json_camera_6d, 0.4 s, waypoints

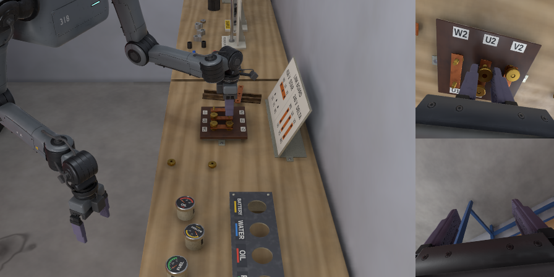R -319 241 1274, 1 81 59, 43 -54 73, 94. L 78 -105 1674, 1 81 59, 3 59 -81, 26. Base. Camera 1775, -1 -81 -59
{"right": {"position": [-0.319, 0.241, 1.274], "rotation": [-0.904, -0.244, 0.351, 0.427, -0.536, 0.729], "gripper": 0.094}, "left": {"position": [0.078, -0.105, 1.674], "rotation": [0.999, -0.027, 0.017, 0.030, 0.586, -0.810], "gripper": 0.026}, "base": [0.000, 0.000, 0.000]}

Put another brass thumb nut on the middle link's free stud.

{"right": {"position": [-0.319, 0.241, 1.275], "rotation": [-0.904, -0.244, 0.350, 0.427, -0.536, 0.729], "gripper": 0.094}, "left": {"position": [0.079, -0.102, 1.677], "rotation": [1.000, -0.026, 0.016, 0.028, 0.586, -0.810], "gripper": 0.000}, "base": [0.000, 0.000, 0.000]}
